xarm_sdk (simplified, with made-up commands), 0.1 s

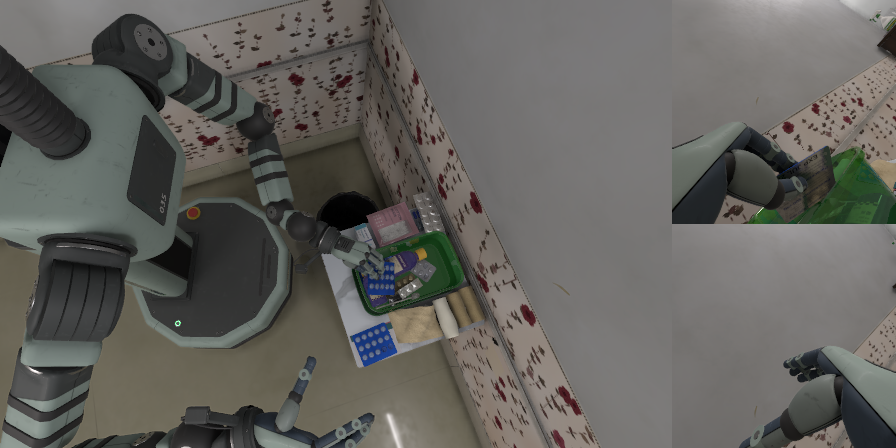R 429 -325 957, 66 74 7, 72 -66 19, 81, tips 13 -10 103, 18 89 104, 3 90 105, -11 90 102. L 514 -103 625, 67 -43 -61, -59 18 -78, 6, tips 13 -26 104, 17 -42 106, 3 -46 105, -11 -41 102. Camera 431 -283 1495, -1 33 -94, 100 1 -1
right.set_servo_cartesian([429.4, -325.2, 957.4, 69.5, -78.1, 158.4])
right.set_gripper_position(850)
right.move_thumb(12.5, -10.3, 103.3)
right.move_index(17.8, 89.0, 104.3)
right.move_middle(3.3, 89.6, 105.3)
right.move_ring(-10.5, 89.9, 102.2)
left.set_servo_cartesian([513.7, -103.2, 625.4, -127.8, -7.7, -117.0])
left.set_gripper_position(64)
left.move_thumb(13.1, -25.5, 104.3)
left.move_index(17.4, -42.4, 105.6)
left.move_middle(3.4, -46.1, 105.2)
left.move_ring(-11.2, -41.5, 101.8)

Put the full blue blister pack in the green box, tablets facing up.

right.set_servo_cartesian([429.5, -325.3, 957.3, 69.7, -78.1, 158.2])
left.set_servo_cartesian([501.6, -106.3, 639.9, -127.8, -7.7, -117.0])
left.set_gripper_position(296)
left.move_thumb(13.0, -15.3, 104.3)
left.move_index(17.4, -59.2, 105.6)
left.move_middle(3.4, -58.3, 105.2)
left.move_ring(-11.7, -55.3, 102.3)
